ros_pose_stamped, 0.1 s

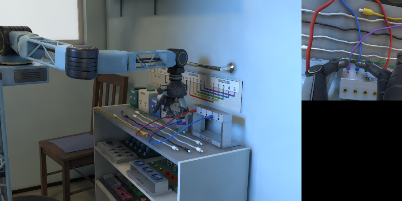R 657 -428 73, 1 -1 -100, -3 100 -1, 15, tips 0 -20 158, 30 125 157, 0 18 160, -30 126 155. Camera -274 -1701 491, 52 83 -21, 85 -53 0
pose: {position: {x: 0.6566, y: -0.4276, z: 0.0729}, orientation: {x: -0.013, y: 1.000, z: -0.005, w: 0.003}}
gripper: {position: 0.0153}
thumb: {thumb_x: 0.0000, thumb_y: -0.0204, thumb_z: 0.1577}
index: {index_x: 0.0303, index_y: 0.1247, index_z: 0.1567}
middle: {middle_x: 0.0000, middle_y: 0.0182, middle_z: 0.1604}
ring: {ring_x: -0.0303, ring_y: 0.1264, ring_z: 0.1554}

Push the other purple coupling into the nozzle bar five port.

pose: {position: {x: 0.6253, y: -0.4021, z: 0.0979}, orientation: {x: -0.051, y: 0.999, z: -0.005, w: -0.003}}
gripper: {position: 0.0141}
thumb: {thumb_x: 0.0000, thumb_y: -0.0199, thumb_z: 0.1581}
index: {index_x: 0.0303, index_y: 0.1242, index_z: 0.1574}
middle: {middle_x: 0.0000, middle_y: 0.0170, middle_z: 0.1604}
ring: {ring_x: -0.0303, ring_y: 0.1256, ring_z: 0.1562}
